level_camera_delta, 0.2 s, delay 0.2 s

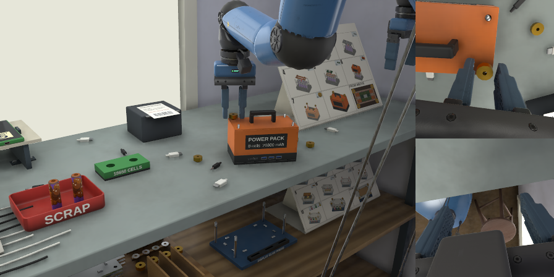R 541 228 1189, 0 100 0, 80 0 60, 94. L 63 310 988, 0 100 0, -100 0 -1, 29. Base. Camera 417, 0 36 93, 100 0 0

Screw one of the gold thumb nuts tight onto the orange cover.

R500500500 L501499500500408500500 B500500500
